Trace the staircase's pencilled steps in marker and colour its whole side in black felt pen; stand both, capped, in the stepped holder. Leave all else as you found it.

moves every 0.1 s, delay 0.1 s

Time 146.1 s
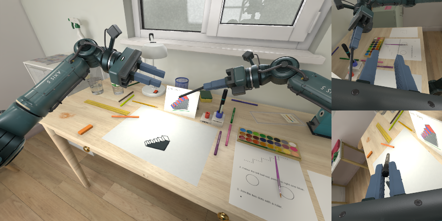C535 R540558369424552538564555553009e617547283 L501540343594527481472535411028e411558298

R515510529481512472500
R516509527482513472500
R516510524483514472500
R515510522485514472500
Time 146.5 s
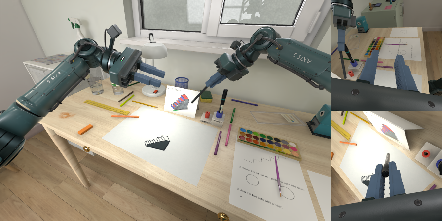C535 R547562380459586531590534527009e600532296 L501540342594527481472535411028e411558298

R514511518487514474500
R512513514489512477500
R510515509492509482500
R505515506495505488500
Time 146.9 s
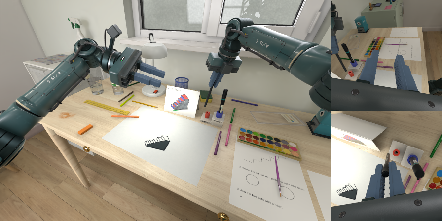C535 R553566386492597521599507507009e583527303 L501540342594527481472535411028e411558298

R503514503497503494500
R500511501
R499506500
R499503500
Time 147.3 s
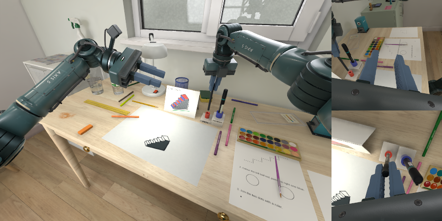C535 R554570387501598518600499503009e574528305 L501540342594527481472535411028e411558298

hold
hold
hold
R500501499
R500502498
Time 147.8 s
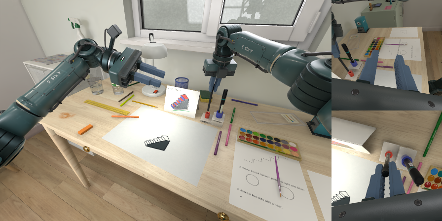C535 R554571387500598518600499503009e574528305 L501540342594527481472535411028e411558298

R501504498
R500505499
R500506499
R500506499
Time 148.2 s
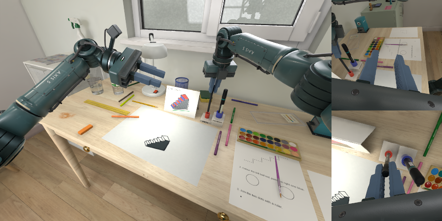C535 R554572386500598518600499503009e576529305 L501540342594527481472535411028e411558298

R500506499
R500506499
R500506499
R500505500
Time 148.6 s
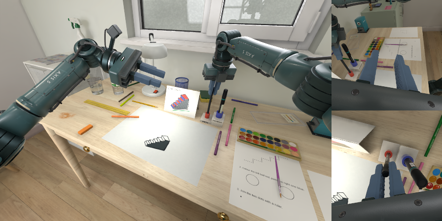C535 R554575386500598518600499503009e578530305 L501540342594527481472535411028e411558298

R500506500
R500506500
R500506500
R500506500
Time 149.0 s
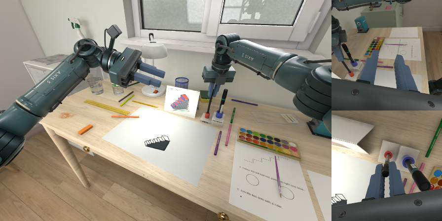C535 R554577386500598518600499503009e578531305 L501540342594527481472535411028e411558298

R500506500
R500506500
R500506500
R500506500
